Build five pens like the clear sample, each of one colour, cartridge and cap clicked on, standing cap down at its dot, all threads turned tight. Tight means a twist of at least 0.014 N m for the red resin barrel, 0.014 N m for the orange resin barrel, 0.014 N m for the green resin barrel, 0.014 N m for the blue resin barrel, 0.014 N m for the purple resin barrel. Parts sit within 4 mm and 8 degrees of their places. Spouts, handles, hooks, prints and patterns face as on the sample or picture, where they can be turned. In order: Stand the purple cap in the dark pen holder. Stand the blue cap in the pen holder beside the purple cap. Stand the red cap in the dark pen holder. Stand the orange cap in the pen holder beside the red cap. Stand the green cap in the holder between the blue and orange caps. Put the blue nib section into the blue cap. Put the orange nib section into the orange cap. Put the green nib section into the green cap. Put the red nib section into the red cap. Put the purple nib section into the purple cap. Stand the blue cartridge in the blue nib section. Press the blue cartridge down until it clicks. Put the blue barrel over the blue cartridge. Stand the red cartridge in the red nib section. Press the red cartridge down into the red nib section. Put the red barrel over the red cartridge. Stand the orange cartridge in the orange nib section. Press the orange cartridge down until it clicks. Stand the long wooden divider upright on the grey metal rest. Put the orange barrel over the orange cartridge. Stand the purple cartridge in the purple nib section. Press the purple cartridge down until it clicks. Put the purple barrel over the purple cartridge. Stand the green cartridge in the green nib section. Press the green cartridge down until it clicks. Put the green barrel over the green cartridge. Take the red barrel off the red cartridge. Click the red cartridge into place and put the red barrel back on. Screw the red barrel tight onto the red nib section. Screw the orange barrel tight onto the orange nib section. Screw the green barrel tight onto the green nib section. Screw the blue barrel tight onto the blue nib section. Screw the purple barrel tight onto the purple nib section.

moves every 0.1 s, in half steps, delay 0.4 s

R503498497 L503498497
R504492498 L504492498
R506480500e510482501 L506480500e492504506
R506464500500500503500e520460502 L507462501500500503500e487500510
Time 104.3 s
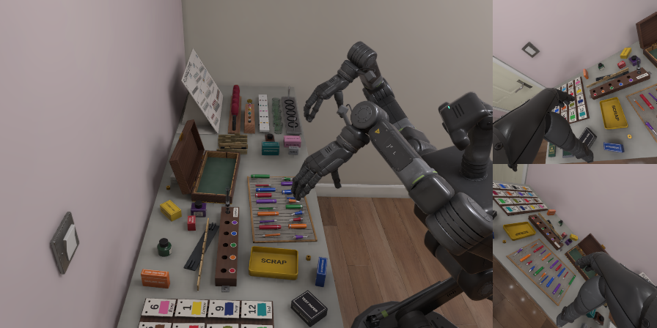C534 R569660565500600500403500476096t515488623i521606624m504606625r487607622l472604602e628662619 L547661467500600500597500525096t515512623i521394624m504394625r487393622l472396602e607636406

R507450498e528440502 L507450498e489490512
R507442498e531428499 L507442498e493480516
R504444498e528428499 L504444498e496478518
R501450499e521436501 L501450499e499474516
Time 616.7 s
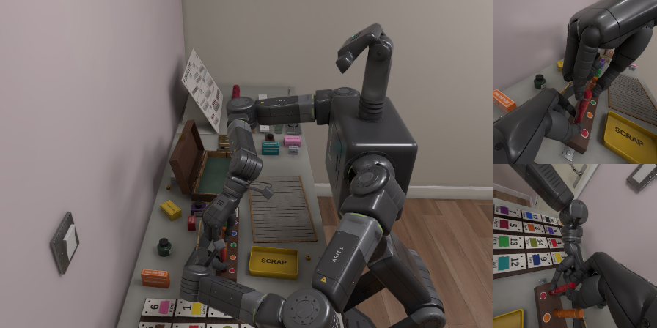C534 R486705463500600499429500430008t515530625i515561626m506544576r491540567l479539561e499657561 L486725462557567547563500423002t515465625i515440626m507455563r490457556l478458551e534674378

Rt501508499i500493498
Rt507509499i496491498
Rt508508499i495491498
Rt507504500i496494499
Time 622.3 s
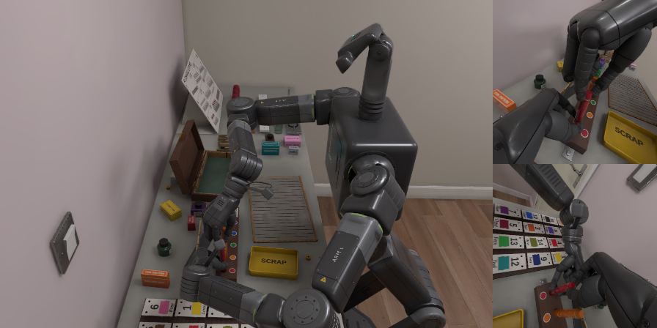C534 R486705463500600499429500430005t515532625i516558627m507544576r491540567l479539561e499657561 L486725462557567547563500423002t515465625i515440626m507455563r490457556l478458551e534674378

Rt488506500i511495500
Rt492507500i507494500
Rt499508500i501493499
Rt505509499i496491498
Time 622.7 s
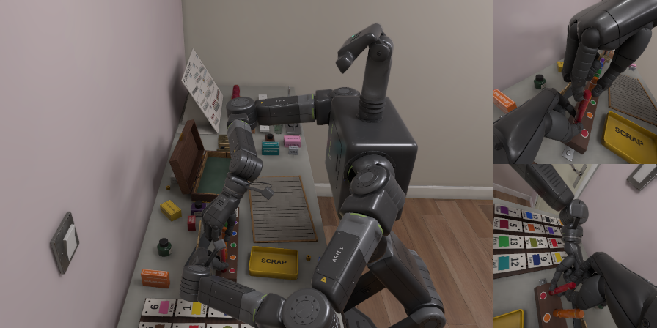C534 R486705463500600499429500430009t512529625i519562627m506544576r491540567l479539561e499657561 L486725462557567547563500423002t515465625i515440626m507455563r490457556l478458551e534674378

Rt508509499i495490498
Rt508504499i496494498
hold
R501500501t508504499i497495498
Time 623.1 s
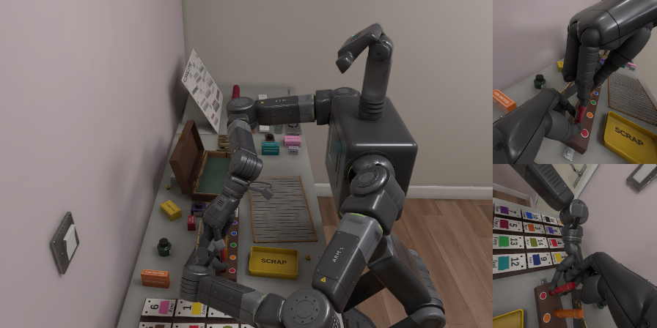C534 R486705463500600499429500430000t503537625i526555626m506544576r491540567l479539561e499657561 L486725462557567547563500423002t515465625i515440626m507455563r490457556l478458551e534674378

Rt508506499i497495498
Rt508506498i496495497
R503498503t509507498i496494497
Rt509507497i496493497
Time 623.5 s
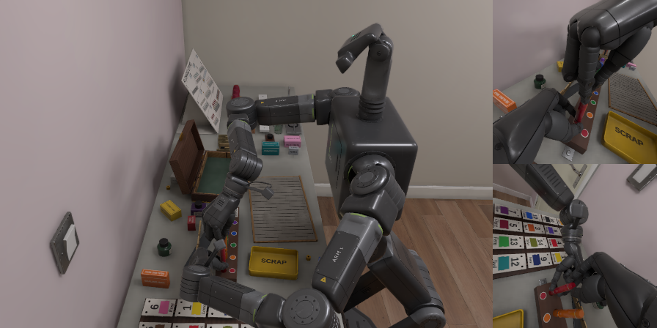C534 R486705463500600499429500430000t506536625i523554626m506544576r491540567l479539561e499657561 L486725462557567547563500423002t515465625i515440626m507455563r490457556l478458551e534674378

hold
Rt506509497i499492498
Rt502500500i499501500
Rt500496500i499504500
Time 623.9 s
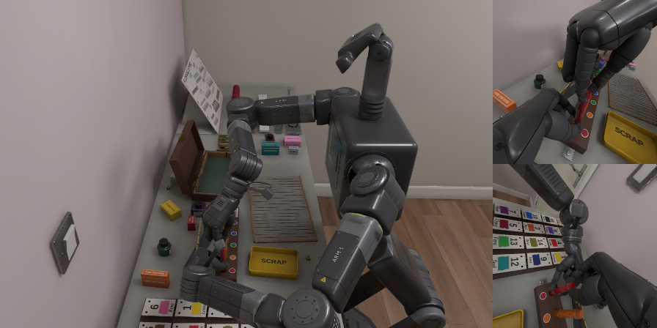C534 R486705463500600499429500430002t510534625i519557626m506544576r491540567l479539561e499657561 L486725462557567547563500423002t515465625i515440626m507455563r490457556l478458551e534674378

hold
Rt496497500i503502500
Rt491501500i508499500
Rt488504500i512496500
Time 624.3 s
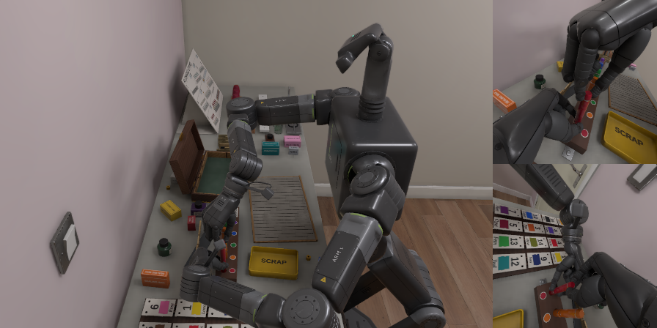C534 R486705463500600499429500430004t516532625i515559627m506544576r491540567l479539561e499657561 L486725462557567547563500423002t515465625i515440626m507455563r490457556l478458551e534674378

Rt489506500i510495500
Rt496507499i504494499
Rt503509499i497492498
Rt508509499i495490498
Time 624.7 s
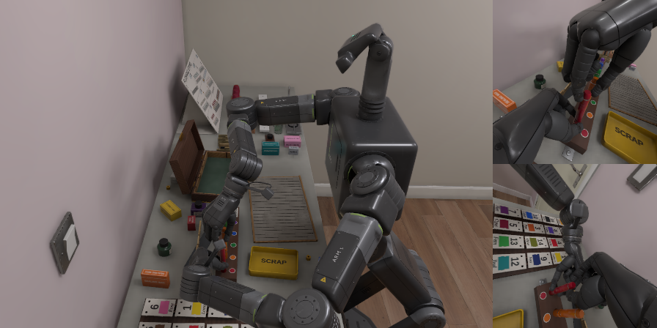C534 R486705463500600499429500430008t510530625i521561627m506544576r491540567l479539561e499657561 L486725462557567547563500423002t515465625i515440626m507455563r490457556l478458551e534674378

Rt508505500i495493499
hold
Rt507504499i496495497
Rt508505498
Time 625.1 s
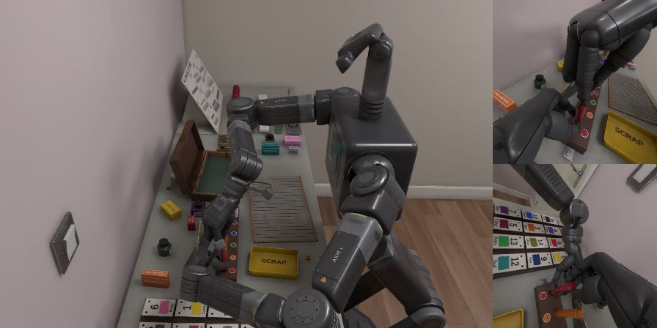C534 R486705463500600499429500430000t504538624i526554626m506544576r491540567l479539561e499657561 L486725462557567547563500423002t515465625i515440626m507455563r490457556l478458551e534674378

Ri497495497
Rt509508498i497496498
Rt509509498i496496498 Lt500488496
Rt509510497i497496498
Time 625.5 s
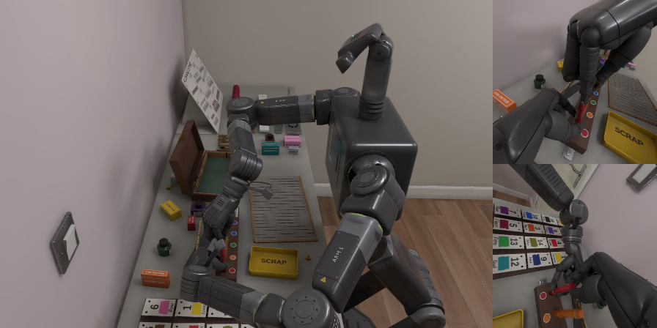C534 R486705463500600499429500430000t507535625i522553626m506544576r491540567l479539561e499657561 L486725462557567547563500423002t515465625i515440626m507455563r490457556l478458551e534674378

Rt508512497
Rt504503499i498505500
Rt503501499i499507500
Rt502499499i499509500
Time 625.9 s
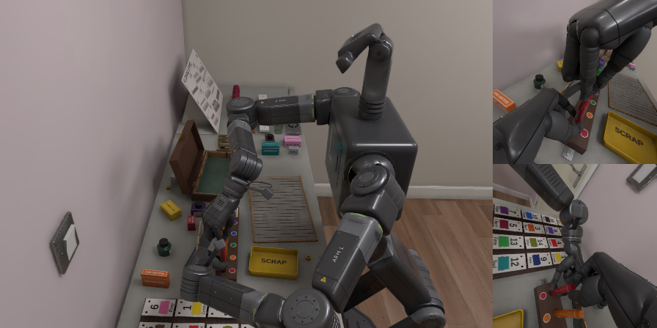C534 R486705463500600499429500430003t511530626i518553626m506544576r491540567l479539561e499657561 L486725462557567547563500423002t515465625i515440626m507455563r490457556l478458551e534674378

R501500501t499499499i501505499
Rt493500500i506502500
Rt489503500i510497500
Rt489506500i511495500
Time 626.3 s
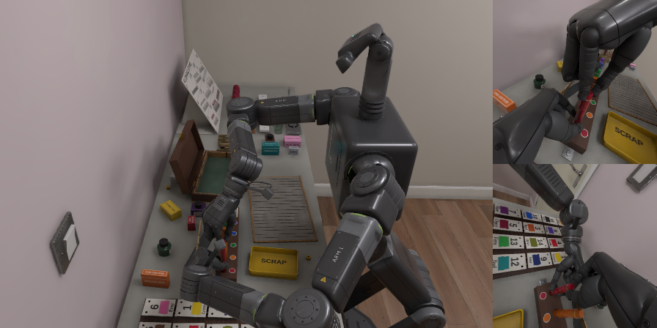C534 R486705463500600499429500430006t515530625i516558627m506544576r491540567l479539561e499657561 L486725462557567547563500423002t515465625i515440626m507455563r490457556l478458551e534674378

Rt494507500i506494500
Rt500508500i500493499
Rt506509499i496491498
Rt508509499i495491498
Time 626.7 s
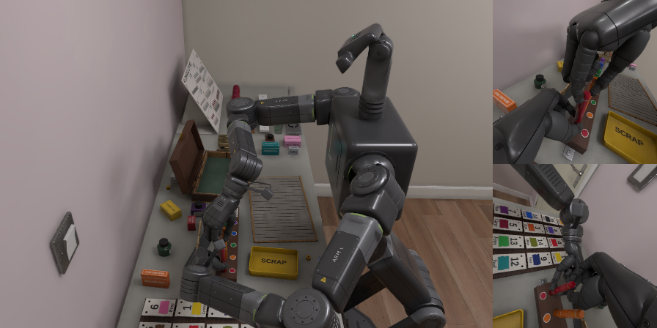C534 R486705463500600499429500430007t507530625i523560626m506544576r491540567l479539561e499657561 L486725462557567547563500423002t515465625i515440626m507455563r490457556l478458551e534673378

Rt507504499i496494498
Rt507504499
Rt508504499i497494498
Ri496495498
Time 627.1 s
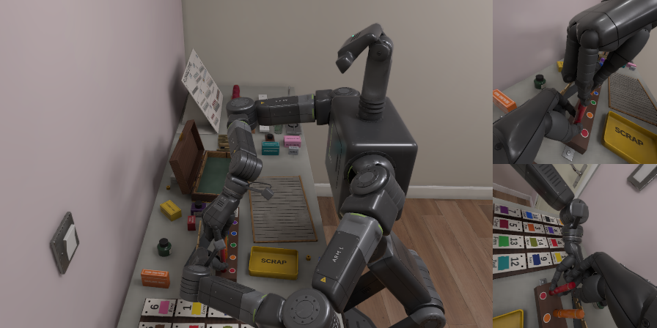C534 R486705463500600499429500430000t505538625i526553626m506544576r491540567l479539561e499657561 L486725462557567547563500423002t515465625i515440626m507455563r490457556l478458551e534673378

Rt509506498i496494497
Ri495493497
Rt509508497i496493497
hold
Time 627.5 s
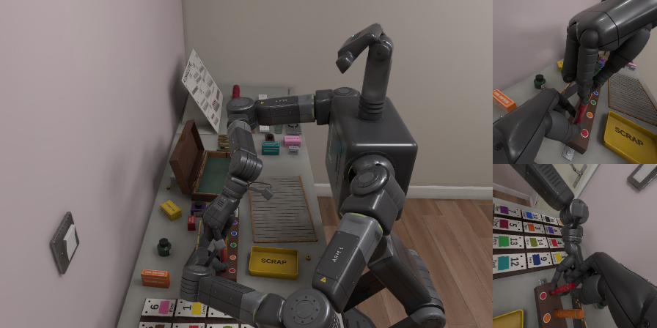C534 R486705463500600499429500430000t507536625i523555627m506544576r491540567l479539561e499657561 L486725462557567547563500423002t515465625i515440626m507455563r490457556l478458551e534674378

Rt506509497
Rt501499500i500502500
Rt500496500i500504500
R503498503t498496500
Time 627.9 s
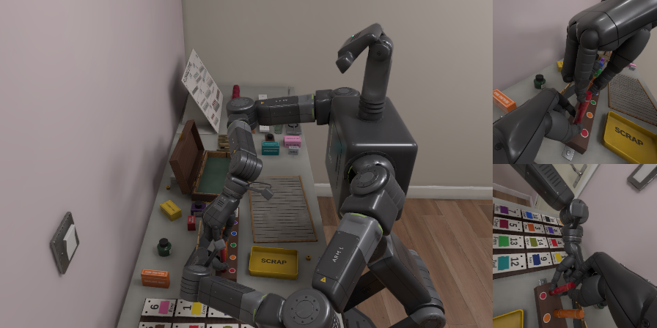C534 R486705463500600499429500430003t513533625i516557627m507544576r491540567l479539561e499657561 L486725462557567547563500423002t515465625i515440626m507455563r490457556l478458551e534674378

Rt494497500i504502500 Lt502487496
Rt490501500i509499500
Rt488505500i511495500
Rt491507500i508494500
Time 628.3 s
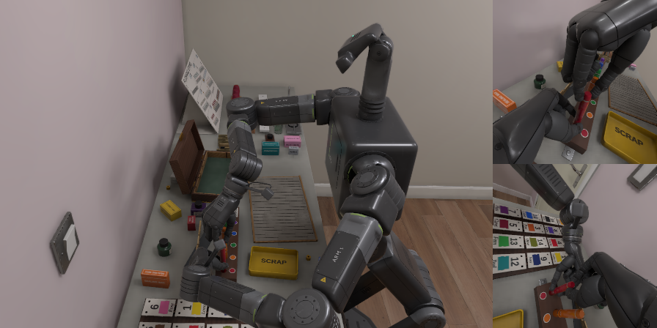C534 R486705463500600499429500430006t516531625i516560626m507544576r491540567l479539561e499657561 L486725462557567547563500423002t515465625i515440626m507455563r490457556l478458551e534674378

Rt497508499i502493499
Rt504509499i497491498
Rt508509499i495490498
Rt508505500i496494499
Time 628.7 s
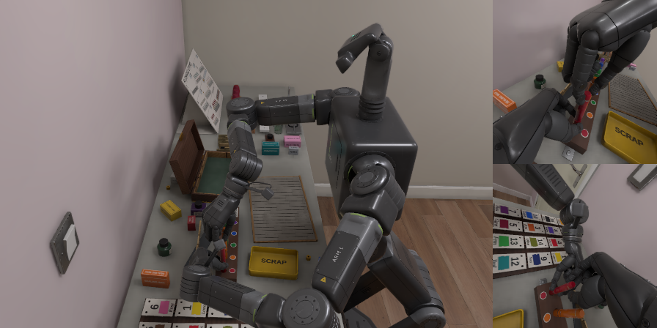C534 R486705463500600499429500430005t505532625i526559627m506544576r491540567l479539561e499657561 L486725462557567547563500423002t515465625i515440626m507455563r490457556l478458551e534674378

hold
Rt508504499i497495498
Ri496494497
Rt509506498i496495497
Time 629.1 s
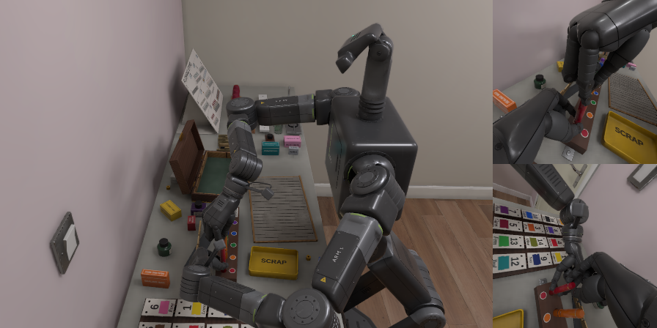C534 R486705463500600499429500430000t505538625i525553627m506544576r491540567l479539561e499657561 L486725462557567547563500423002t515465625i515440626m507455563r490457556l478458551e534674378

Ri496496497
Rt510509497i497496498
Ri497495497
Rt507509497
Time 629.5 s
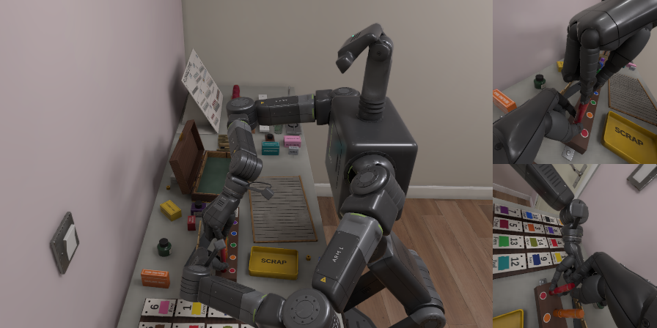C534 R486705463500600499429500430000t507534625i522553626m506544576r491540567l479539561e499657561 L486725462557567547563500423002t515465625i515440626m507455563r490457556l478458551e534674378

Rt502500500i498501500
Rt501497500i500504500
Rt500496500i500504500
R501498501t497497499i502503499
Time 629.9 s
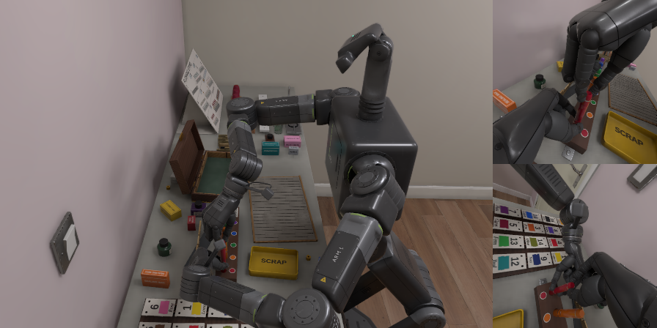C534 R486705463500600499429500430003t514533625i516557627m507544576r491540567l479539561e499657561 L486725462557567547563500423002t515465625i515440626m507455563r490457556l478458551e534674378

Rt492499500i507500500
Rt488503500i510496500
Rt489506500i510494500
Rt495507500i505493500
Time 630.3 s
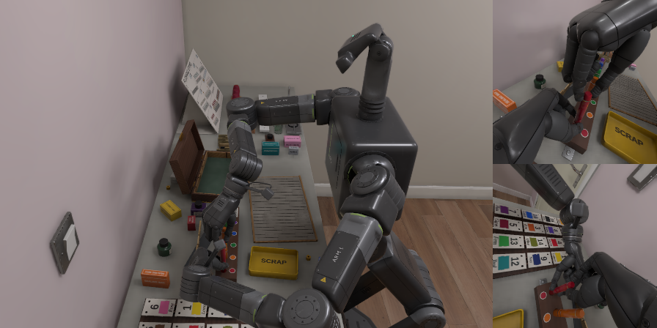C534 R486705463500600499429500430008t516530625i516561626m507544576r491540567l479539561e499657561 L486725462557567547563500423002t515465625i515440626m507455563r490457556l478458551e534674378

Rt502508500i499492499
Rt507509499i495491498
Rt508506499
hold
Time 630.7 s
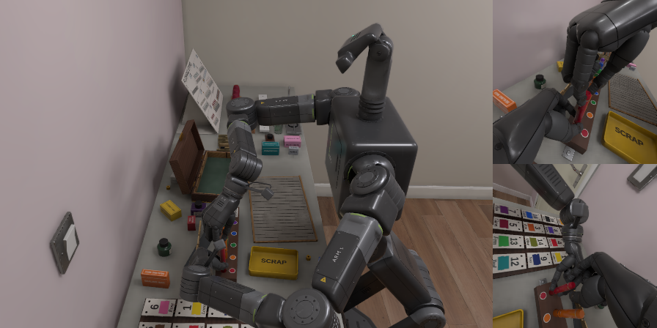C534 R486705463500600499429500430003t503533625i527557626m506544576r491540567l479539561e499657561 L486725462557567547563500423002t515465625i515440626m507455563r490457556l478458551e534673378

Rt508504499i497495498
Ri497495498
Rt508505498i496495497
Rt509506498i496494497
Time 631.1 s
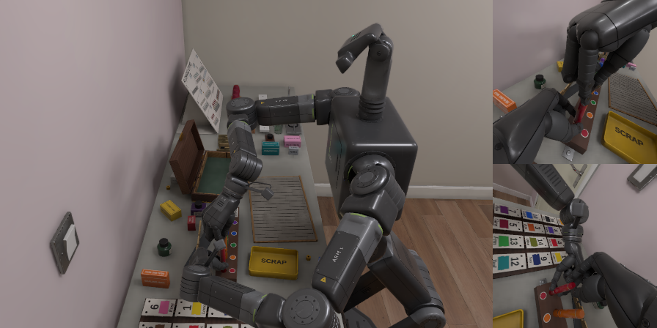C534 R486705463500600499429500430000t505537625i524554627m507544576r491540567l479539561e499657561 L486725462557567547563500423002t515465625i515440626m507455563r490457556l478458551e534674378

Rt509507498i496493497
Rt508508498i496492498
hold
Rt502500500i498500500
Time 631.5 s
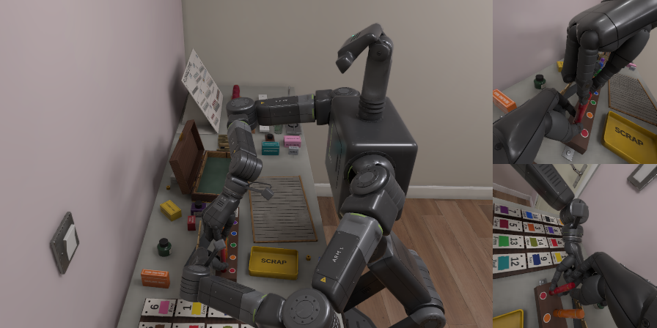C534 R486705463500600499429500430000t508535625i521556626m506544576r491540567l479539561e499657561 L486725462557567547563500423002t515465625i515440626m507455563r490457556l478458551e534674378

Rt501498499i500502499
Rt501496499i500504499
Rt499497499i501503499
Rt494498500i505502500
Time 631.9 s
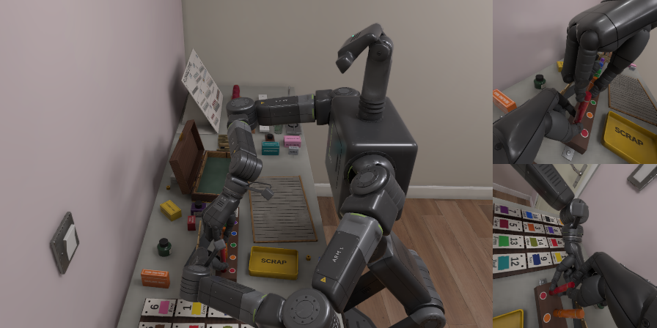C534 R486705463500600499429500430003t515533625i516558627m506544576r491540567l479539561e499657561 L486725462557567547563500423002t515465625i515440626m507455563r490457556l478458551e534674378

Rt489502500i509498500
Rt488506500i511495500
Rt492507500i507493500
Rt499508500i501493499
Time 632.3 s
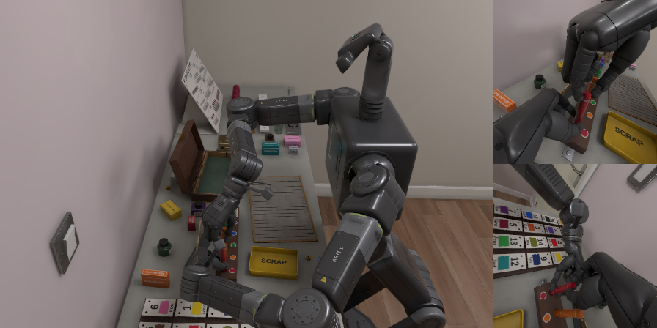C534 R486705463500600499429500430008t515529624i516561626m507544576r491540567l479539561e499657561 L486725462557567547563500423002t515465625i515440626m507455563r490457556l478458551e534674378

Rt505509499i496491498
Rt508509499i495491498
Rt508505500i497494499
Ri497495499
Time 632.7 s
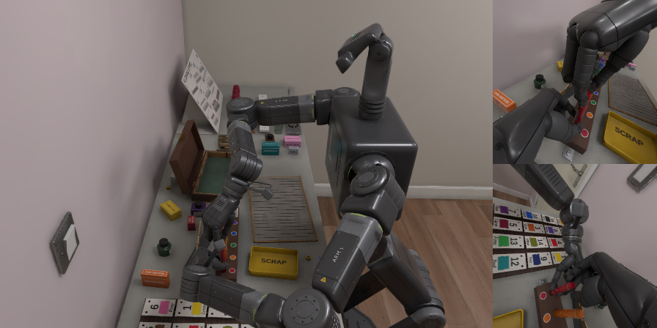C534 R486705463500600499429500430001t503535624i527556626m507544576r491540567l479539561e499657561 L486725462557567547563500423002t515465625i515440626m507455563r490457556l478458551e534674378

R503500503t508504499i497495498
Ri496494497
Rt508505498i496494497
Rt508506498i495494497
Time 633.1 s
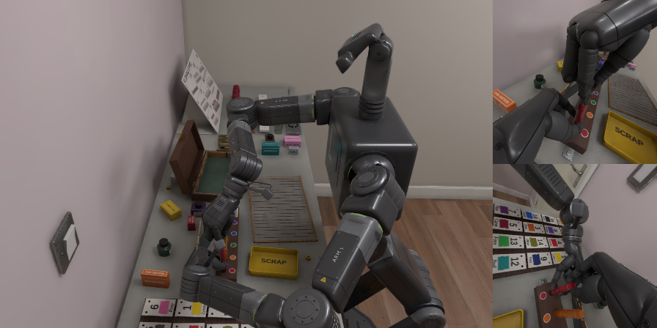C534 R486705463500600499429500430000t506537625i525554627m507544576r491540567l479539561e499657561 L486725462557567547563500423002t515465625i515440626m507455563r490457556l478458551e534674378

Rt509507497
Rt508508497
hold
Rt502499500i499501500
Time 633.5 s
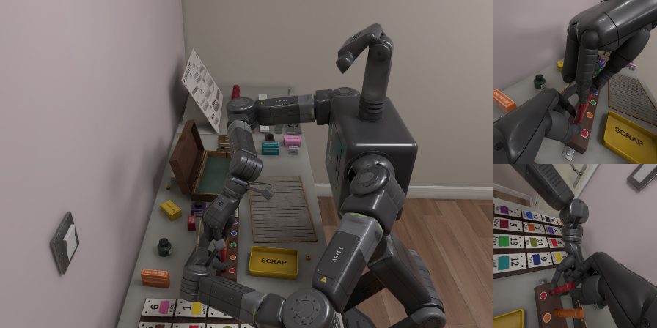C534 R486705463500600499429500430001t509534625i521556627m506544576r491540567l479539561e499657561 L486725462557567547563500423002t515465625i515440626m507455563r490457556l478458551e534674378

Rt500496500i498504500
Ri499504500
Rt496497500i503503500
Rt491501500i508500500
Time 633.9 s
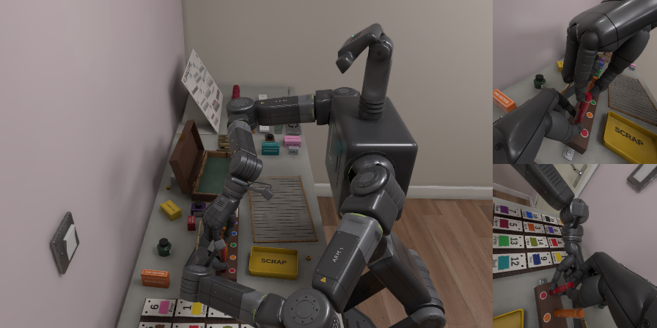C534 R486705463500600499429500430003t516533625i517557626m506544576r491540567l479539561e499657561 L486725462557567547563500423002t515465625i515440626m507455563r490457556l478458551e534674378

Rt488504500i511496500
Rt489506500i509494500
Rt497507500i504493499
Rt503509499i498492498
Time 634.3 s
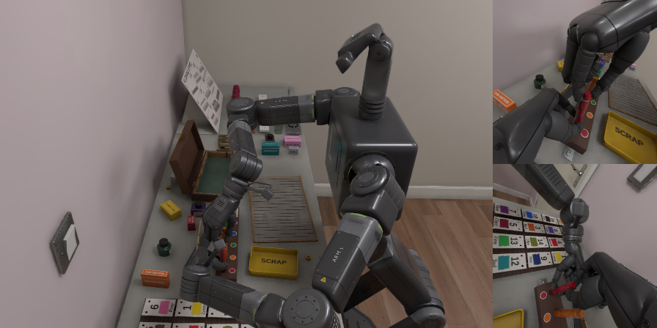C534 R486706463500600499429500430009t514529625i517562627m506544576r491540567l479539561e499657561 L486725462557567547563500423002t515465625i515440626m507455563r490457556l478458551e534674378

R501498501t508510499i495491498
Rt508506500
Rt507504500
Rt508504499i497494498
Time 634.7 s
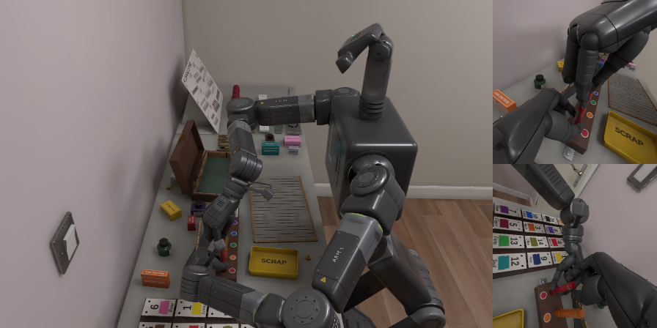C534 R486706463500600499429500430000t503535625i527555626m507544576r491540567l479539561e499657561 L486725462557567547563500423002t515465625i515440626m507455563r490457556l478458551e534674378

Ri496495497
Rt508505498i495495497
Rt509506498
Ri496493497
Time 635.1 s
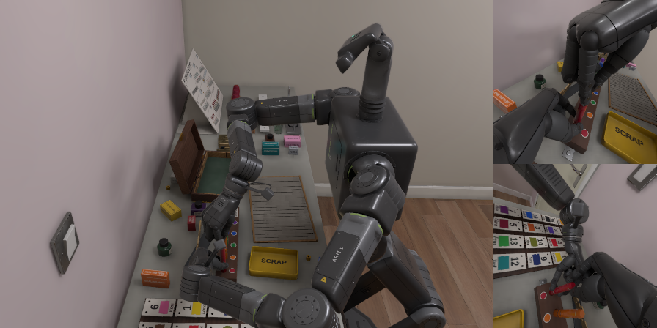C534 R486705463500600499429500430000t506537625i524554627m507544576r491540567l479539561e499657561 L486725462557567547563500423002t515465625i515440626m507455563r490457556l478458551e534674378

Rt508508497
Rt506509497i498492498
Rt503500499i499500500
Rt501497500i499503500
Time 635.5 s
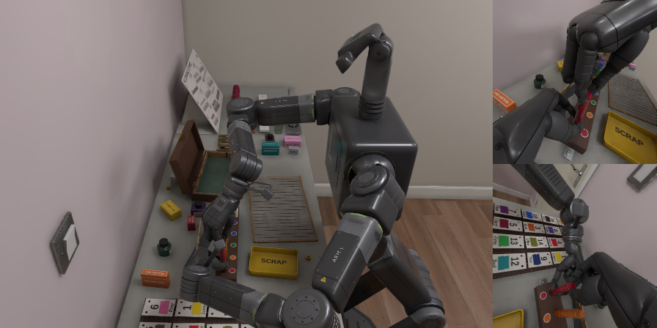C534 R486706463500600499429500430002t511534625i519557626m506544576r491540567l479539561e499657561 L486725462557567547563500423002t515465625i515440626m507455563r490457556l478458551e534674378

Rt500496500i499504500
Rt498497500i501504500
Rt493499500i506501500
Rt489503500i511497500
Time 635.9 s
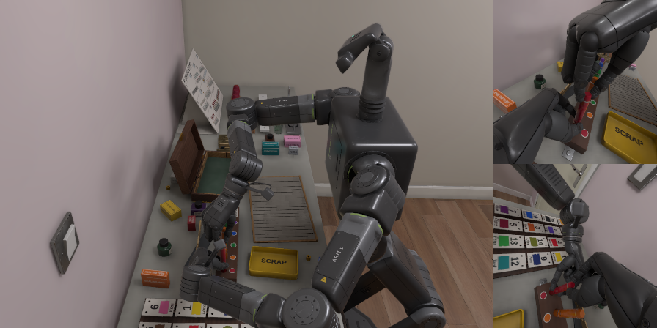C534 R486706463500600499429500430004t515532625i516558627m507544576r491540567l479539561e499657561 L486725462557567547563500423002t515465625i515440626m507455563r490457556l478458551e534674378

Rt488506500i511494500
Rt493507499i506494499
Rt501508499i500492498
Rt507509499i496491498
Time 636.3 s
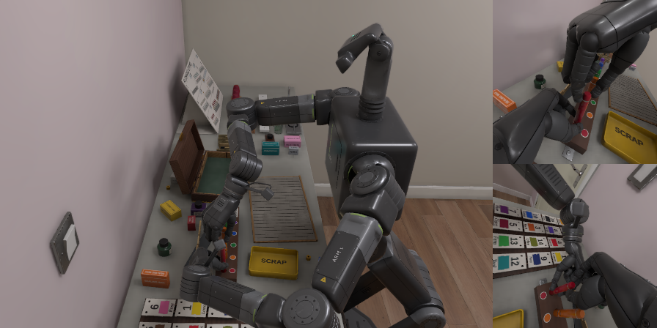C534 R486706463500600499429500430009t511529625i519562627m506544576r491540567l479539561e499657561 L486725462557567547563500423002t515465625i515440626m507455563r490457556l478458551e534674378

Rt508509499i495491498
Rt507505500i496495499
Rt507504500i496495498
Rt508504499
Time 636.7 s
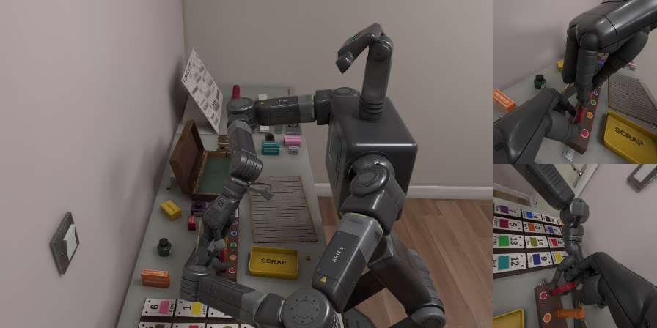C534 R486706463500600499429500430000t504537624i527554626m507544576r491540567l479539561e499657561 L486725462557567547563500423002t515465625i515440626m507455563r490457556l478458551e534674378

Rt508505499i496495498
Rt509506498i496495497
Rt510506498i496494497
Ri497494497
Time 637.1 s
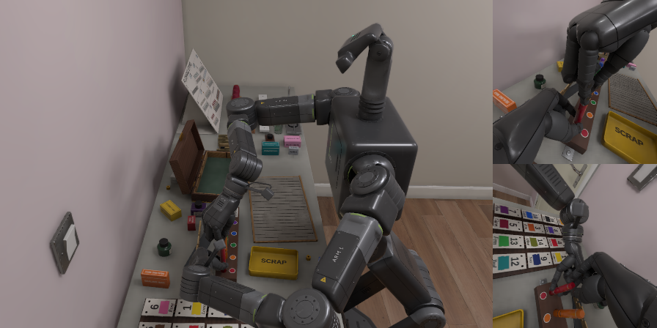C534 R486705463500600499429500430000t506537625i523554626m506544576r491540567l479539561e499657561 L486725462557567547563500423002t515465625i515440626m507455563r490457556l478458551e534674378

Rt510508498i498493498
hold
Rt504505498i500496499
Rt502498500i499502500
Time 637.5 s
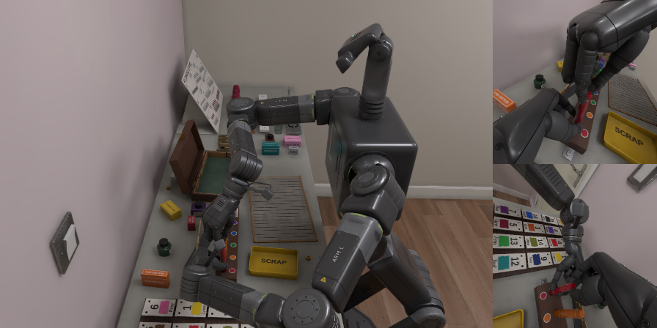C534 R486705463500600499429500430001t510534625i519556626m506544576r491540567l479539561e499657561 L486725462557567547563500423002t515465625i515440626m507455563r490457556l478458551e534674378

Rt501493500i499507500
hold
Rt500495500
hold
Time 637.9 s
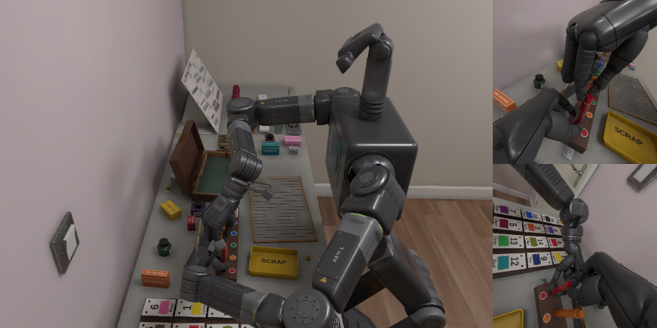C534 R486706463500600499429500430000t515536624i516555626m507544576r491540567l479539561e499657561 L486725462557567547563500423003t515466625i516441626m507455562r490457556l478458551e534674378

Rt499499500
Rt500501500
Rm500500499l500500499
Rt500501500i500502499m500499498r499501499
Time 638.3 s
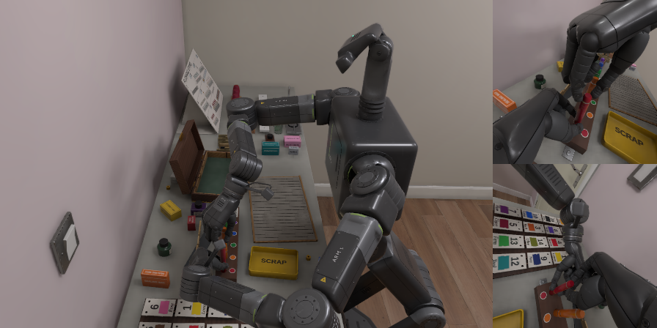C534 R486706463500600499429500430009t516529624i515562626m507544576r491540567l479539561e499657561 L486725462557567547563500423003t515466625i516441626m507455562r490457556l478458551e534674378

hold
Rt500499500i500503500l500500499 Lt502492498i501506498
Lt500499500i500501500
Lt500501500i500499500
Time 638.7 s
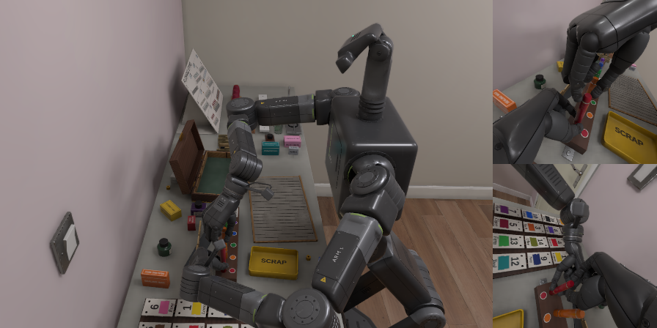C534 R486706463500600499429500430009t515530624i515562626m507544575r491540567l479539561e499657561 L486725462557567547563500423003t515466625i516441626m507455562r490457556l478458551e534674378

Lt500502500i500499500
Lt500502500i500498500
Lt500502500i500498500
Lt500505499i500495499m500500502r500501502l500501501
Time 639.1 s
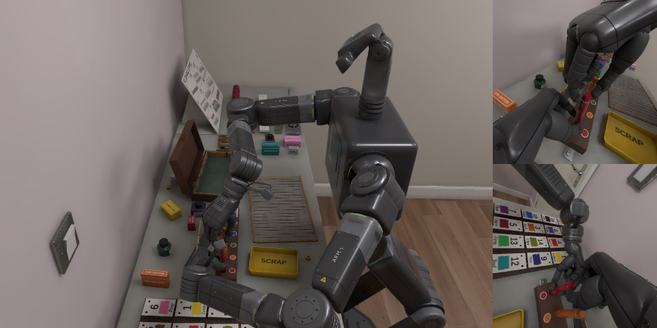C534 R486706463500600499429500430010t515529624i516565626m507543574r490540566l479539560e499657561 L486725462557567547563500423005t515467625i515439626m507455562r490457556l478458551e534674378

Lt500504499i500497499m500501507r500501504l500502505
Lm500501505r500503505l500501504
Lm500501507r500502506l501501506
R501494501 Lm500500505r500500504
R501488501 Lm500500505r500499504l501501504
